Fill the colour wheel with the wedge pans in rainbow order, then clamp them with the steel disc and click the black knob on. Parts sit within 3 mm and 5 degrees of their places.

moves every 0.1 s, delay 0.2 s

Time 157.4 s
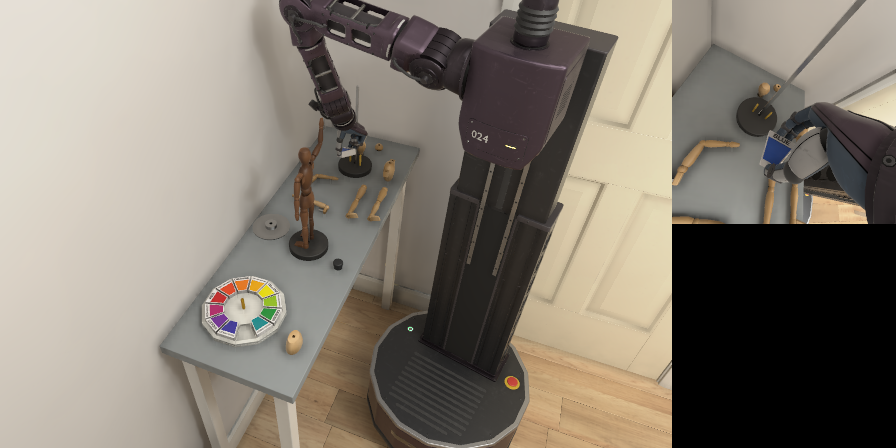C543 R512724558483598491572519567037t513512604i520562605m505561606r492535549l482534544e486614538

R543493482501519505500i499490498r500501499l500501499
R539494484502516505500
R531495488503512506500
R523496491502509505500
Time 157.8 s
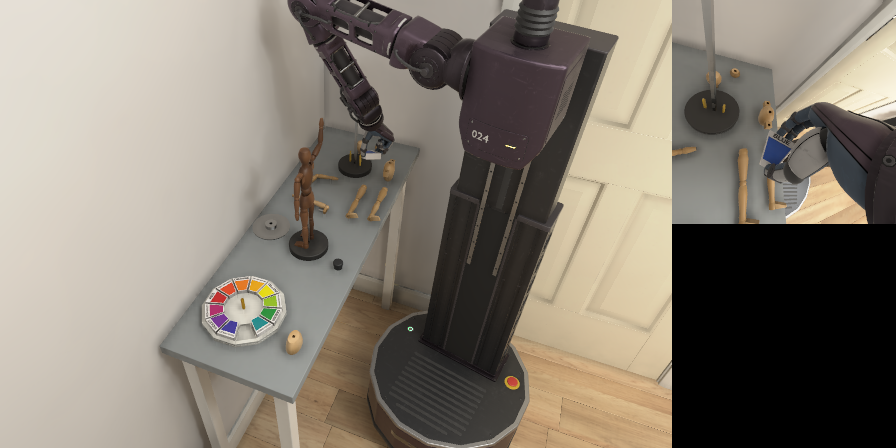C543 R529721552475597497585524547037t513512604i520562605m505561606r492536548l482535543e489616544

R513498494501506503500
R506499497
hold
hold
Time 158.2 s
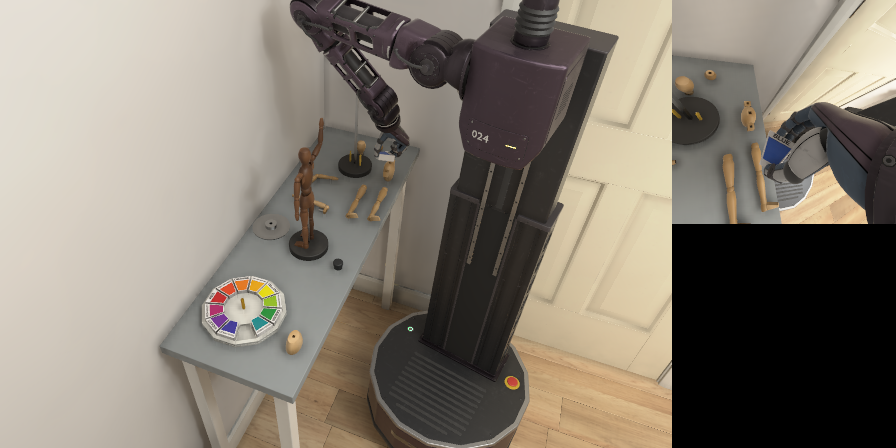C543 R535721550470595501588527540037t513512604i520562605m505561606r492536548l482535543e489620545

hold
hold
R500500499
R500500500
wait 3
